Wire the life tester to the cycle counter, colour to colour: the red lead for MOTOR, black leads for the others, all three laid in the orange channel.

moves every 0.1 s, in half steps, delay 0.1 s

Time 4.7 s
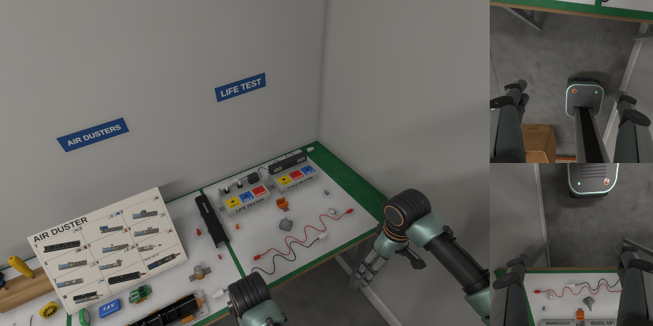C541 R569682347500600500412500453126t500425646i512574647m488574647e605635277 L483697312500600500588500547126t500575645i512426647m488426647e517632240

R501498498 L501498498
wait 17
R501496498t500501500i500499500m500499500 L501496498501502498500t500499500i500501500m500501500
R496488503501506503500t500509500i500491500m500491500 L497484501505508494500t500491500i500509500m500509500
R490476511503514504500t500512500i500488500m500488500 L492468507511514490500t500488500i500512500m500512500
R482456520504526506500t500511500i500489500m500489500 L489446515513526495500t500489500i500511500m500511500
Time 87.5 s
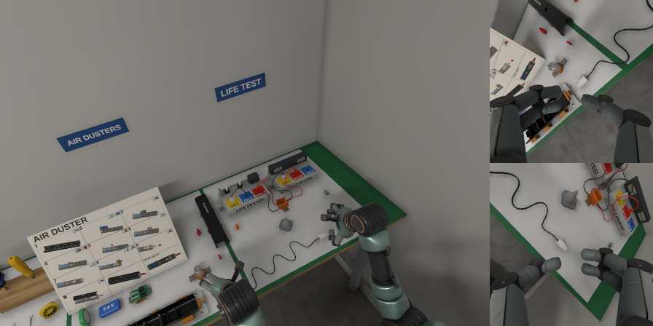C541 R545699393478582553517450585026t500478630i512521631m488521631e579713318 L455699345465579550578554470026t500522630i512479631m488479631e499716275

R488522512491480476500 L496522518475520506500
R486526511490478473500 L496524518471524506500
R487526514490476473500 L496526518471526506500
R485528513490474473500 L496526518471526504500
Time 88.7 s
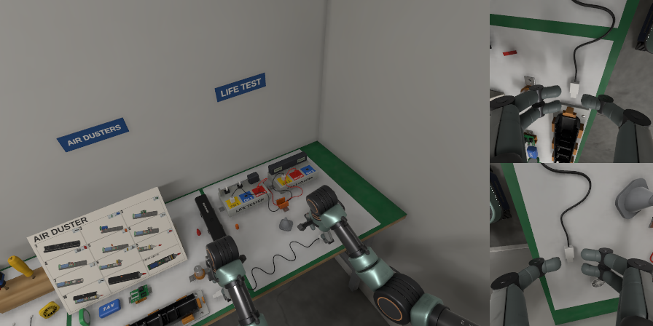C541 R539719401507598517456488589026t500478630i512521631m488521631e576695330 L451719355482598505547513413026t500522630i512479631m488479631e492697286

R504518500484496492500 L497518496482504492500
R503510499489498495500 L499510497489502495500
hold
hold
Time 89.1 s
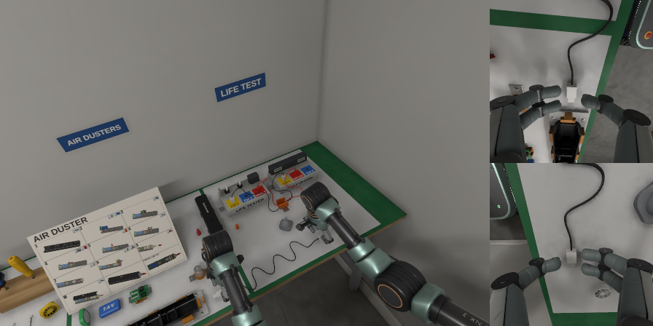C541 R539723401512599507453500588026t500478630i512521631m488521631e576687334 L450723355487599494545500411026t500522630i512479631m488479631e489688289

L502498496500500500500
R502500496
hold
hold
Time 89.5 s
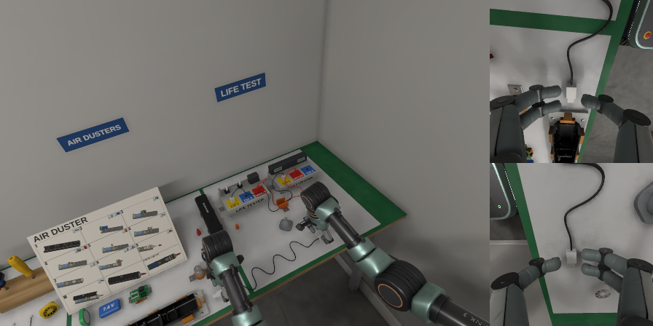C541 R539723401512599506453500588026t500478630i512521631m488521631e577687335 L450723355487599493545500411026t500522630i512479631m488479631e489688289

R504500497 L501500498
R505506498 L501506498
R507514499 L500512496
R508518502 L500518496501500498500
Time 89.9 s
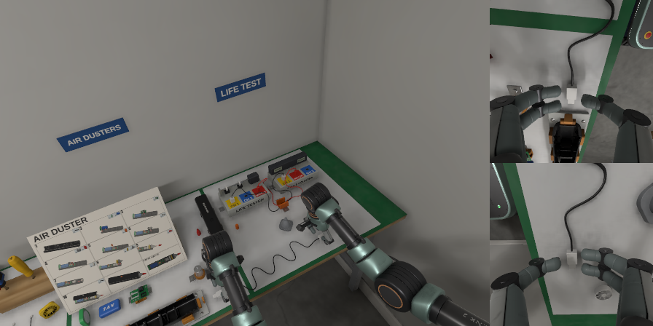C541 R540724401512599506453500588026t500478630i512521631m488521631e577688334 L450724355487599493546500411026t500522630i512479631m488479631e489688289

R508520502 L500522496
R506522501 L500522496
R505520498 L502518496500498500500
R504512497t500505500i500495500m500496500 L501512498t500496500i500505500m500505500
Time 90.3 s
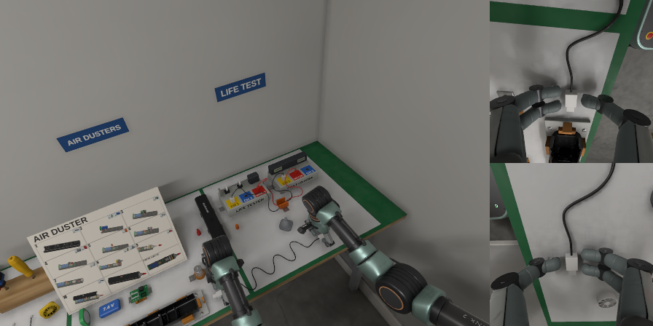C541 R541729402512599506453500588026t500478630i512521631m488521631e578690334 L450729355488599494546500411026t500522630i512479631m488479631e489690288

R503506499t500506500m500495500 L501506498t500495500
Ri500495500m500495500 L502502496i500505500m500505500
Rt500503500i500495500m500495500 L502502496t500497500i500505500m500506500
Rt500502500i500495501m500495500 Lt500497500i500505500m500505500
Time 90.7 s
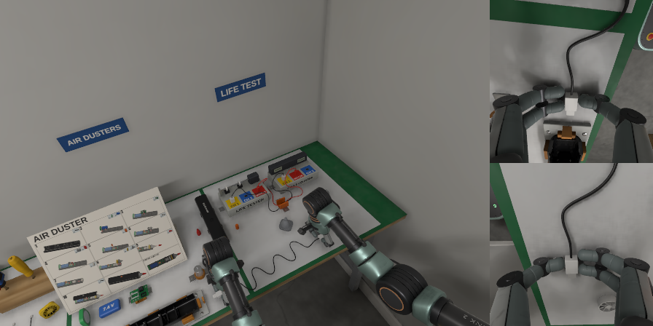C541 R541730402512599507453500588016t500483630i512516630m488516631e578691334 L450730355488599494546500411017t500517630i512483631m488484631e489691288

Rt500503500i500496501m500499500 Lt500501500i500505500m500501500
Rt500499500i500501501m500499500 Lt500502499i500505500
Rt500502498i500499499m500497498 Li500505500
Rt500504496i500496498m500495497 Lt500501500i500505500m500500499
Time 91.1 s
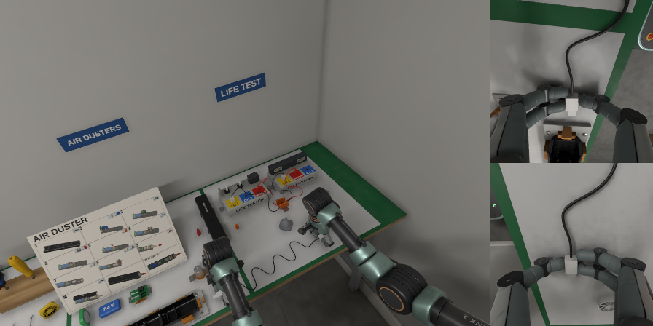C541 R541730402512599507453500588014t500483630i512514630m488515631e578691334 L450730355488599494546500411014t500518629i512489630m488485631e489691288

Rt500507496i500494498m500493497
Ri500495498 Li500504501
R502500496t500506497i500496499m500493497 Li500504501
Rt500508496i500495498m500491496 Li500504501
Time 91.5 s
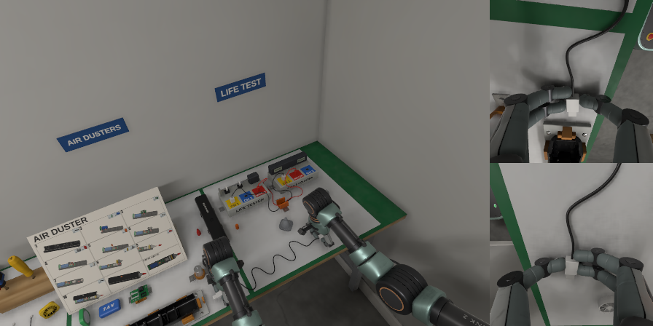C541 R541731402512599507453500588010t500485628i512511629m488514630e578691334 L450730355488599494546500411013t500519630i512493630m488486630e489691288

R502496496t500512494i500492497m500488495 L501498498i500505500
R502492496t500513493i500492496m500488494 L501492498i500505500
R501482498504504502500m500487494 L502482496504498502500t500498500i500503500
R501470498508508506500t500513492i500492496m500486493 L502470496509492504500t500493497i500503497m500504498
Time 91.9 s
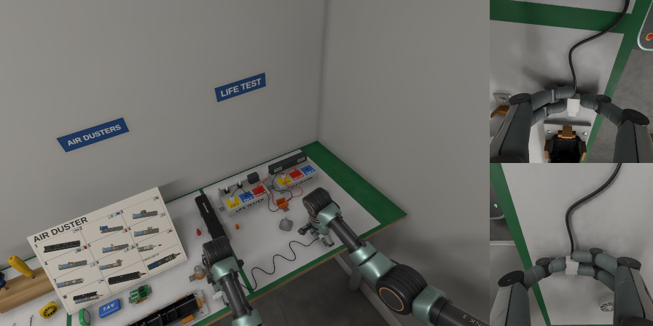C541 R541730402512599507453500588008t500486629i512509628m488514631e578691334 L450730355488599494546500411012t500519630i512496632m488486630e489690288

R504456495515516511500t500510495i500495498m500489495 L503456495517484506500t500489495i500505495m500506497
R504446495523526517500t500509495 L503446495527474508500t500491496i500505496m500506498
R503434495530536525500 L503434495538466509500t500491496i500506496m500506498
R503430493534542531500t500510494i500494497m500488495 L503430495547460509500t500490495i500507496m500508497
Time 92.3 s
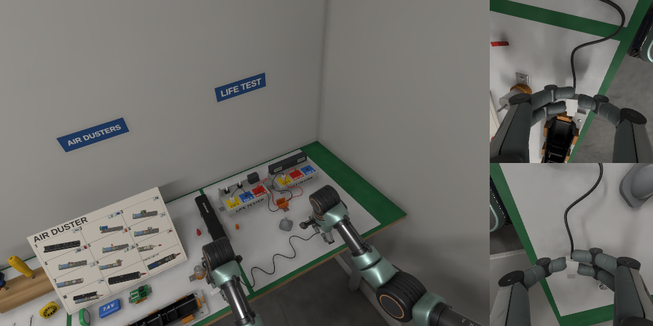C541 R541720402504598519468483593008t500486629i512509629m488514631e578696332 L450720355483598507559516421008t500516629i512496630m488486630e490696286

R504428495536544537500i500495497m500489495 L503426495552456507500t500489494i500508495
R504430495534544540500i500494497m500488495 L503430493553456505500t500488494i500509495m500509496
R503432495534542545500t500512493i500493497m500487494 L503434495555458501500t500488493i500510494m500510495
R504438495533540548500t500513492i500492496m500486493 L499438493556460498500t500487493i500510494m500511495
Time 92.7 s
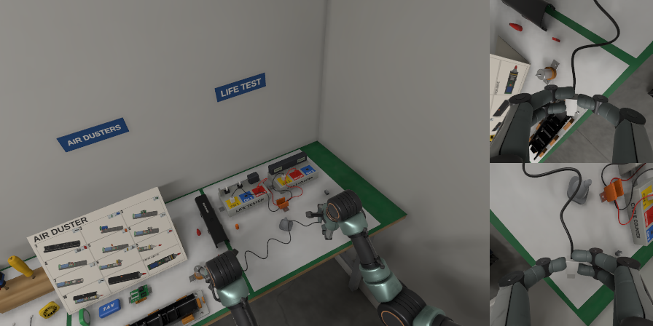C541 R541705402487588545508456589008t500486629i512509629m488514631e579705325 L450705354472588537578544455007t500515629i512497630m488486630e493706281

R510444502529538551500t500514491i500491495m500485492 L491442491558464494500t500487492i500510494
R514448507526534552500 L483448490559466492500
R523454513526532554500t500512492i500493496m500486493 L470456484560468490500t500486491i500511493m500512494
R530462521526528558500t500511494i500494497m500488494 L458462481561472487500
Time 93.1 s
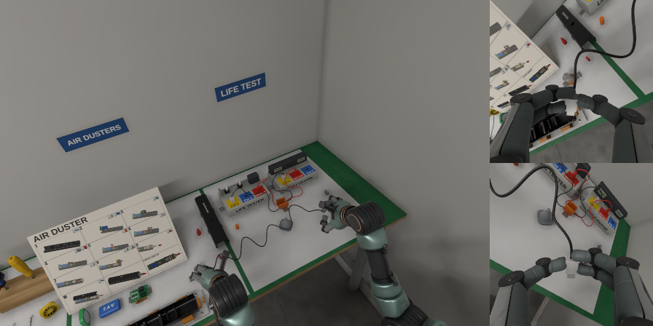C541 R543693403472568568549450571008t500486629i512508629m488514631e580713319 L447692353462568563587550499006t500515629i512497630m488486630e493714275

R536468526523524559500t500510494i500495497m500488495 L447468477560476484500
R539472529522520561500t500512493i500494497m500487494 L441470475563478483500m500513494
R539472529522516561500t500510494i500495497m500488495 L439472474564482481500
R539474529519512558500t500511494i500494497m500488494 L443472476559488481500
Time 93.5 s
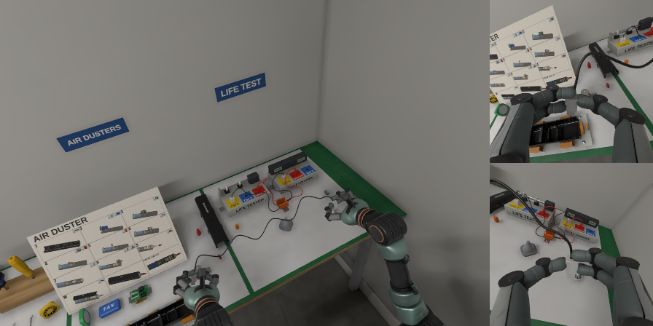C541 R550686410461540583579468553008t500486629i512508629m488514632e593723317 L435685349455540580589532534006t500515629i512498630m488486630e482722258

R538478527516508551500i500495497 L448476478551492484500
R532484522512504541500 L457482482539494487500
R525488516508502526500 L469488486526498492500
R521492512505502513500 L476492489515498496500
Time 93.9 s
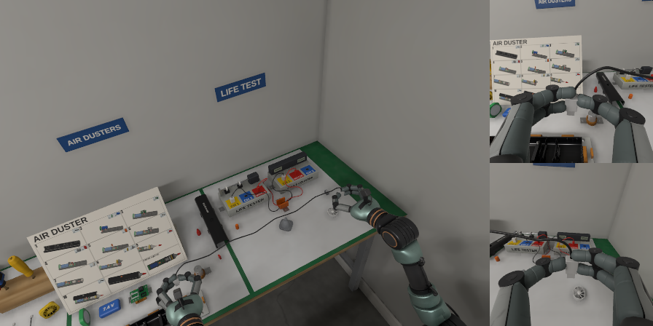C541 R557681415455517588588492546008t500486630i512508629m488514632e610729317 L425680345454517587589508545006t500515629i512498630m488487630e471724240

R513496506 L486496491
R508500502 L494496495503500499500
R506500501t500512493i500494497m500487494
Rt500514492i500493496m500486493 L499498497
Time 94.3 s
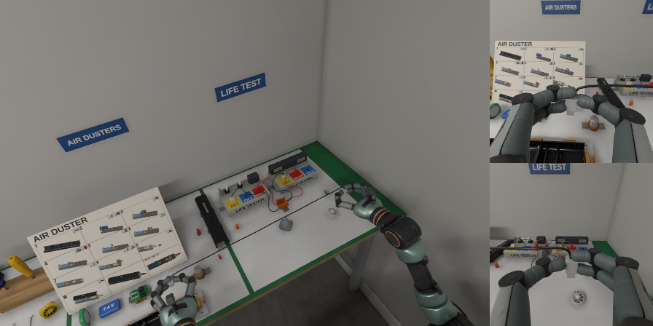C541 R559680416455514588589494546008t500486630i512507629m488513632e615729318 L422680344454513588589505546005t500515629i512499630m488487630e468723235

R503498499500500500500t500515490i500492495m500485492
hold
Rt500515491 B501499500
B506493499
B515482497
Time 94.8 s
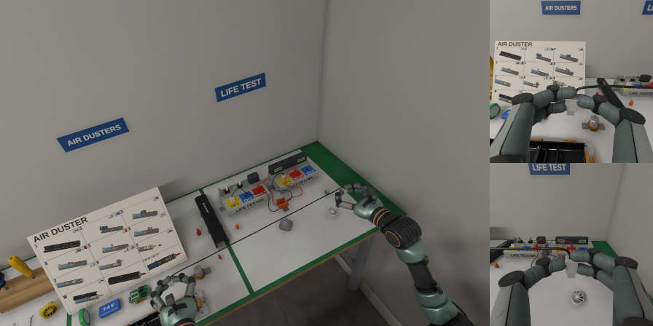C541 R559680416455514588589494546007t500486630i512506629m488513632e616729318 L422680344454513588589504546005t500515629i512499630m488487630e468723235

R506504507 B525470495
B532461493
B536456493
B537454493
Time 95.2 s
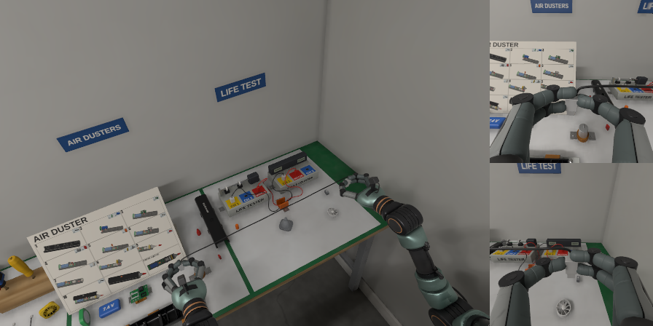C541 R567680430456514589589494545007t500486630i512506629m488513632e622729331 L429680359455513589589505544005t500515629i512499630m488487630e474723250

B535458493
B530464493
B522474495
B513484497
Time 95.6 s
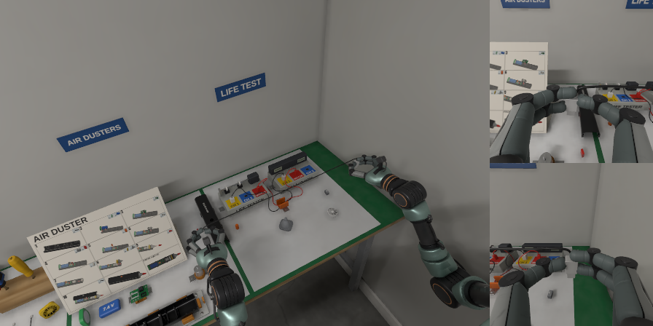C541 R581681453458514590590495543007t500486630i512506629m488513632e634729352 L441680385457513589590505543005t500515629i512499630m488487630e483723273

hold
hold
hold
R500498500500500500500
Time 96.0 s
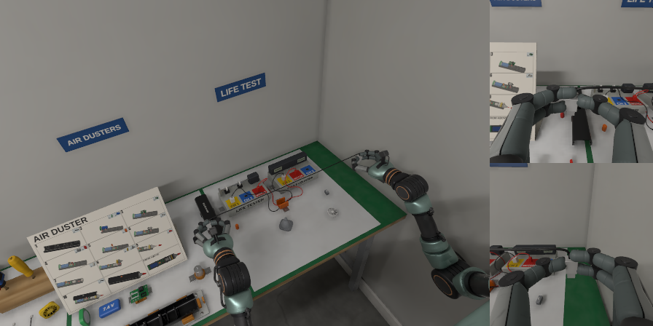C541 R584680457459514590590495542007t500486630i512506629m488513632e636729357 L444680390457513590590505542005t500515629i512499630m488487630e485723278

hold
R504502502
hold
hold
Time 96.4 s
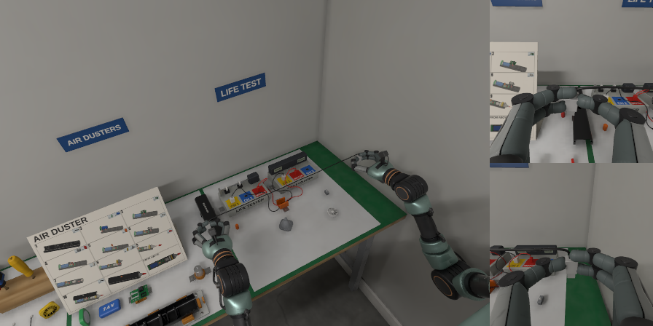C541 R584681457459514590590495542007t500486630i512506629m488513632e636729356 L444680390458513590591505542005t500515629i512499630m488487630e485723278

R503498499
hold
R501498498
L501498498
hold
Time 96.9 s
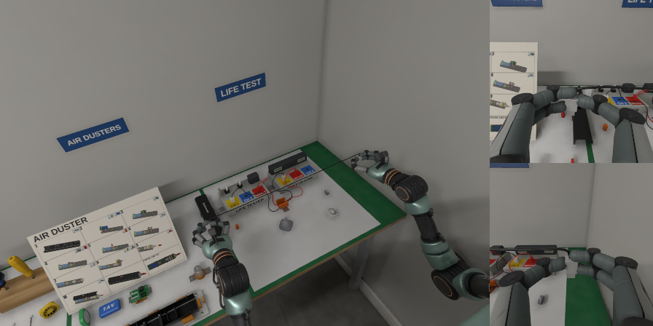C541 R584680457459514590590495542007t500486630i512506629m488513632e636729356 L444680390458513590591504542005t500515629i512499630m488487630e485723279

R503498499
R501498503 L501498503
R494500508 L501498512501500498500
R484500519 L499500526501498498500
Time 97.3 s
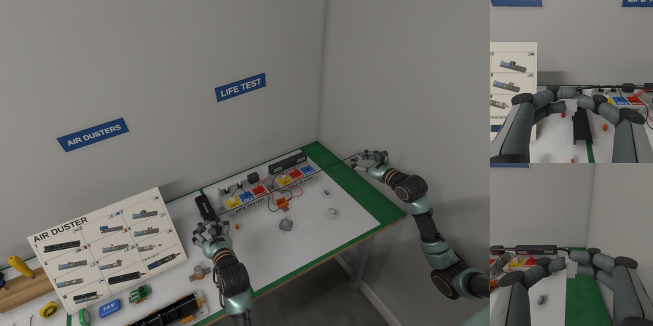C541 R584680457459514590590494542007t500486630i512506629m488513632e636729356 L444680390457513590590505542005t500515629i512499630m488487630e486723279

R473502534498500499500 L499502546500496496500
R463502547 L497504563498496495500
R455504554496498498500 L498504574499494493500
R454506551 L503506574501494494500
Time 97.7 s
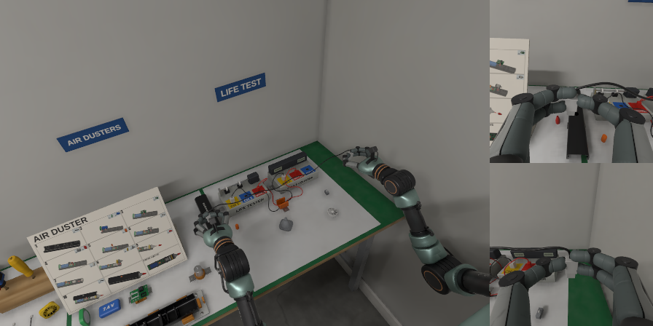C541 R578681464459515590590494542007t500486630i512506629m488513632e629726359 L443681399456515589590502544005t500515629i512499630m488487630e492723291

R456508541 L512510569500496496500
R462516524498500499500 L521516554499496497500
R466520511 L530520540
R472526498 L537526529
